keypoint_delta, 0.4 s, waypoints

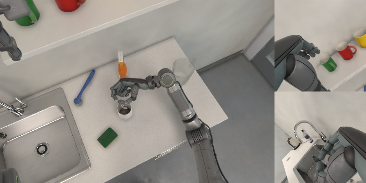R -96 841 303, -59 27 -76, -79 -2 61, 0, tips 21 42 128, 22 65 130, 8 52 80, -12 49 71, -25 48 64. L -218 248 242, -11 94 31, 30 33 -89, 114, tips 18 13 147, 25 -124 148, 5 -124 149, -15 -125 145, -33 -123 122. Camera 1110, 0 92 39, 100 0 0

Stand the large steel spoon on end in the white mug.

R490560500t500504498i501495497m500500500r500500500l501500500 L500500500m500500500
